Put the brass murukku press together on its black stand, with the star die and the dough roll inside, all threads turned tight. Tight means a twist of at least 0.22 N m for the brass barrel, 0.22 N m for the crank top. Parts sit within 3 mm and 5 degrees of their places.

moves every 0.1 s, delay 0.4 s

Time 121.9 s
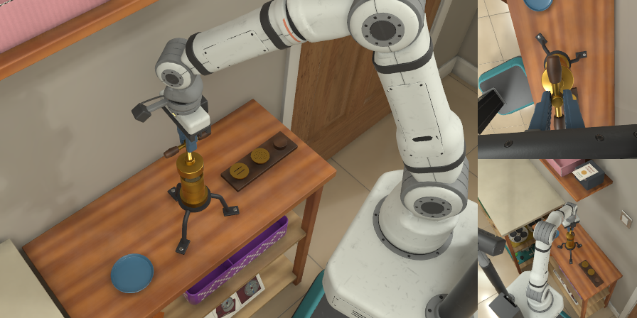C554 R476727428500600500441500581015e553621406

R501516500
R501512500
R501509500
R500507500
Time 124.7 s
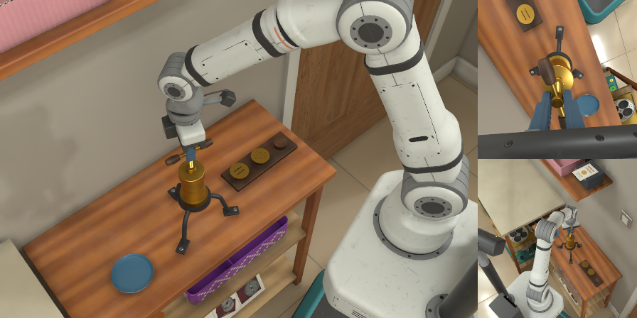C554 R475735428500600500508500400015e549623407

hold
hold
hold
R500499500500499500500
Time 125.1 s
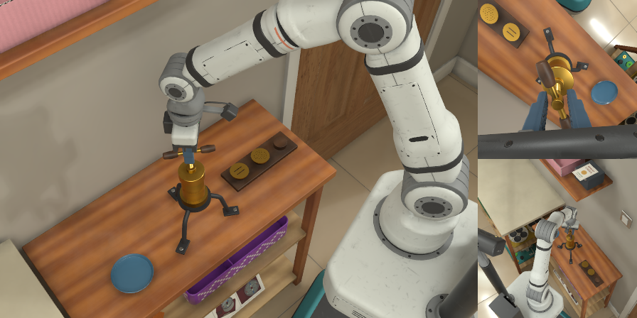C554 R476735428500600500494500400036e549623407

R500493500500492500500
R500487500500485500500
R500485500500481500500
R500488500500478500500
R500493500500466500500
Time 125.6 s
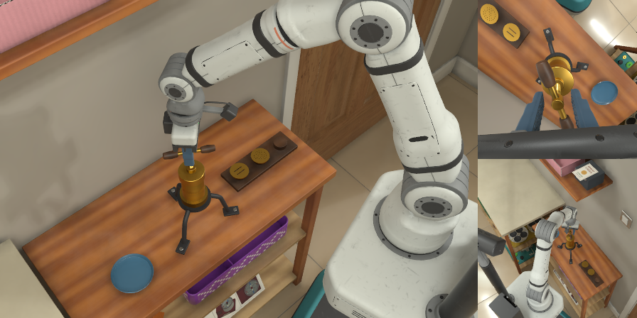C554 R476734428500600500499500400036e549623407

R500497500500453500500
R500499500500446500500
R500500500500444500500
R500500500500444500500
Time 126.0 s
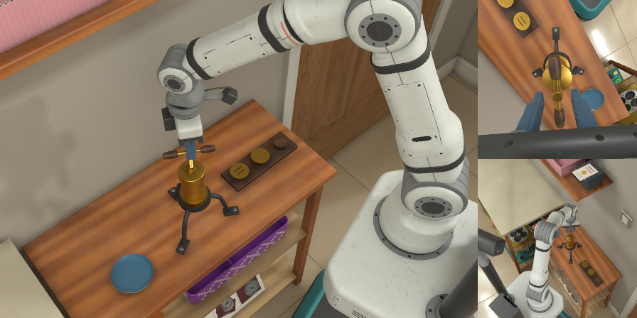C554 R476730428500600500535500406036e552622406

R500500500500445500500
R500500500500445500500
R500500500500445500500
R500500500500445500500
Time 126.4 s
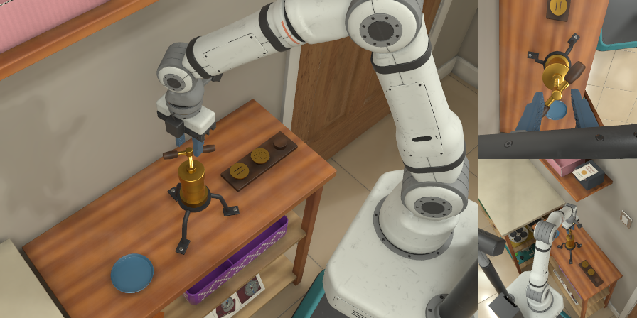C554 R476729428500600500592500460036e552622406

R500500500500445500500
R500500500500444500500
R500500500501444500500
R500500500501445500500
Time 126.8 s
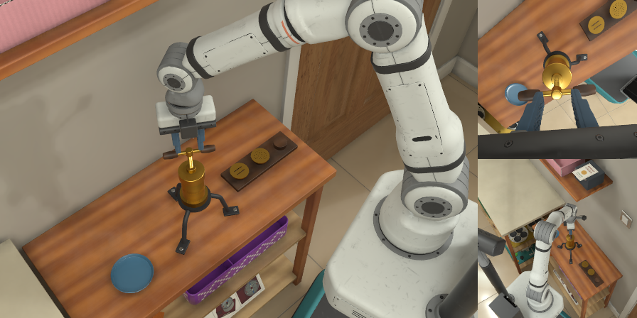C554 R476729428500600500592500538036e552622406

R501500500500445500500
R501500500500445499500
R500499500500445500500
R499499499500444500500
